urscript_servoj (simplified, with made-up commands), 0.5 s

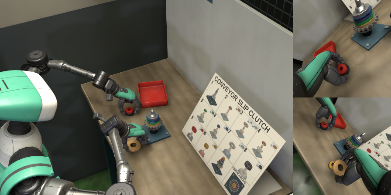R joints 111 44 -91 125 -117 70 -118, 481 -27 35, 1 0 -100, 91 42 1, 53, tips 15 12 124, 21 80 125, 4 80 125, -12 74 122, -27 77 110. L joints 115 64 -100 119 66 -62 52, 549 189 14, -1 0 -100, -98 18 1, 36, tips 14 -21 124, 24 -73 125, 6 -72 125, -10 -43 56, -22 -42 51. Torso joints 147. Base. Camera 179 -1015 1117, 28 72 -63, 91 -40 -6
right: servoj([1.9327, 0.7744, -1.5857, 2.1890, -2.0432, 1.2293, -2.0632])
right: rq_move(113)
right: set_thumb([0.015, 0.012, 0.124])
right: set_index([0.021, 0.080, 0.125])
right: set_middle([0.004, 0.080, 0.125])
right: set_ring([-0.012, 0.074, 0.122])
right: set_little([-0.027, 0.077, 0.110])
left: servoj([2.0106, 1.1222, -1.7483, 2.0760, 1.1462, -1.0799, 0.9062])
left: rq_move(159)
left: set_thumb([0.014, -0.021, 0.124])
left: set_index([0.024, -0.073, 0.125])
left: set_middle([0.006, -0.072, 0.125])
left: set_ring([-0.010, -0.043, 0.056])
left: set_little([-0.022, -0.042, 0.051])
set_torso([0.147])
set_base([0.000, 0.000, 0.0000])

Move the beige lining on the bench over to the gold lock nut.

right: servoj([1.9175, 0.6982, -1.5973, 2.1921, -2.0895, 1.2560, -1.9836])
right: rq_move(152)
right: set_thumb([0.016, 0.021, 0.124])
right: set_index([0.021, 0.074, 0.125])
right: set_middle([0.004, 0.078, 0.125])
right: set_ring([-0.012, 0.075, 0.122])
left: servoj([2.0100, 1.1219, -1.7490, 2.0754, 1.1472, -1.0796, 0.9060])
left: rq_move(199)
left: set_thumb([0.016, -0.030, 0.122])
left: set_index([0.023, -0.068, 0.124])
left: set_middle([0.006, -0.069, 0.124])
set_base([0.000, 0.000, 0.0002])
